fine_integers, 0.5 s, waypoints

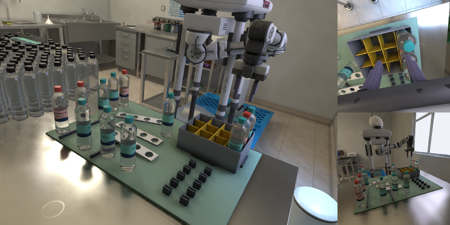R 502 342 248, 0 0 -100, -1 100 0, 47. Base. Camera 1297 517 513, -77 -47 -43, -56 82 11
50181,34155,24849,-161,31391,-13,4681,0,0,0

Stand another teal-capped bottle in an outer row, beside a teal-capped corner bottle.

57147,15108,24734,-158,31396,-71,4681,4,14,-2
